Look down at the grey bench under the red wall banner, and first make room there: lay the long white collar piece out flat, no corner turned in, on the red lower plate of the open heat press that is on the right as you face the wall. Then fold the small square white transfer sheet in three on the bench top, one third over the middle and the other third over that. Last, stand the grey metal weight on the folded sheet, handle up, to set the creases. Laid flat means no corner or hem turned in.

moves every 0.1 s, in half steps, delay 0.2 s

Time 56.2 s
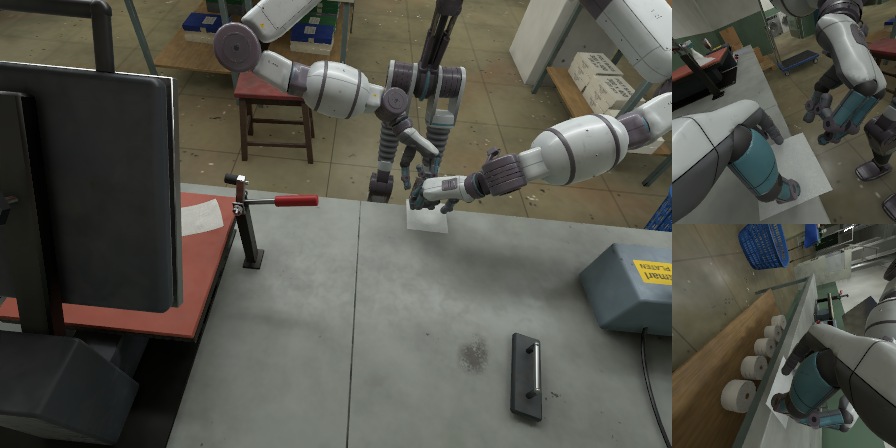C551 R574695446492574433599500489021t521529654i523586655m508554593e443617486 L579695425502596529599501489046t521487653i521397655m509446593e703602430

L498504490539500497500
L498504490538500495500
L498506492539500495500
R500500500 L498506492539500495500
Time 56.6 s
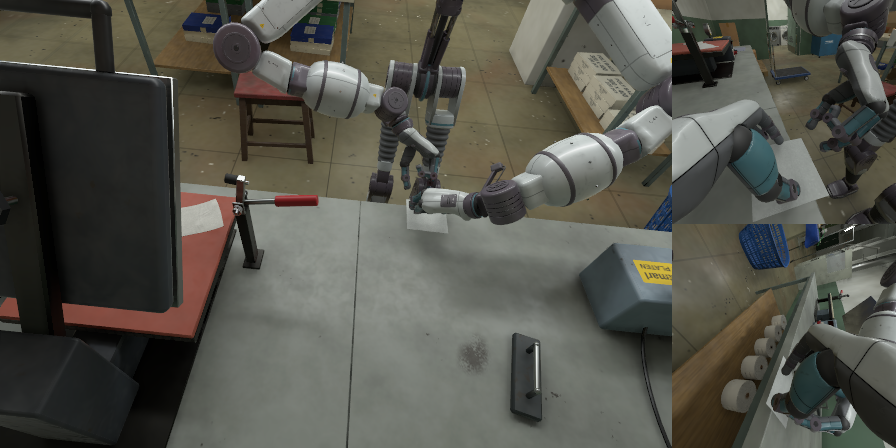C551 R574695446493574434599500489021t521529654i523586655m508554593e443617486 L579695424504586551599502489046t521487653i521397655m509446593e697606429

L498510492538500495500
L498512490538500495500e446530493
L497514495535502494500
L498510496522502496500
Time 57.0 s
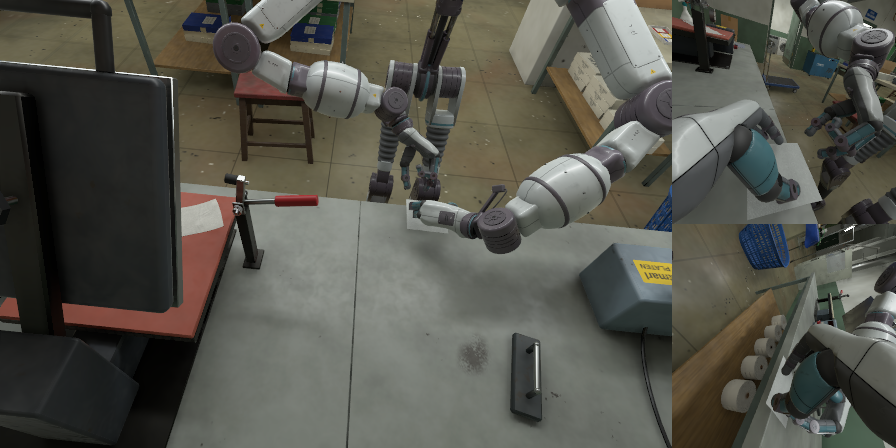C551 R574695446493574434599500489021t521529654i523586655m508554593e443617486 L579696423506568573599502490046t521487653i521397655m509446593e688614428

hold
hold
hold
hold
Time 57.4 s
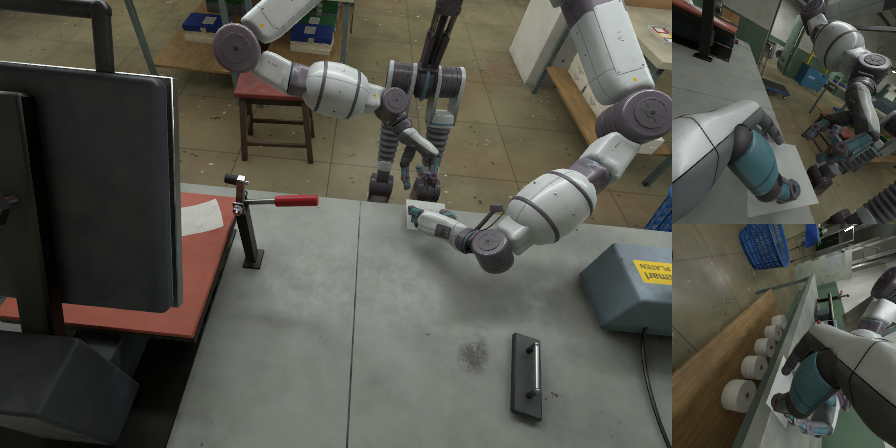C551 R574695446493574434599500489021t521529654i523586655m508554593e443617486 L578697423508554584599501489046t521487653i521397655m509446593e680618427

hold
hold
L500502500
hold
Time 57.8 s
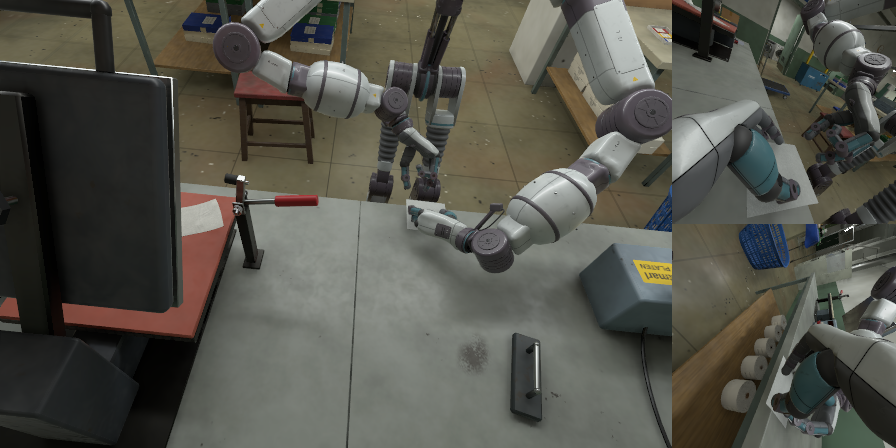C551 R574695446493574434599500489021t521529654i523586655m508554593e443617486 L578697423509555583599501489046t521487653i521397655m509446593e680618427

hold
hold
R513506500 L502506504
R527512501 L504510505499498498500
R536530496 L504514505
